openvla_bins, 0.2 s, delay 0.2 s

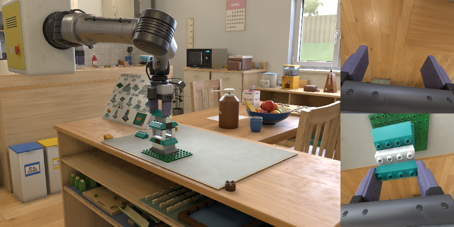R -39 -9 1233, 1 98 20, 67 14 -73, 62. L -547 -302 1911, 1 98 20, 62 15 -77, 94. Base. Camera 413, -1 -98 -20

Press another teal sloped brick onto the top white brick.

129 129 128 128 128 128 137 128 128 128 128 128 128 255 128 128 128
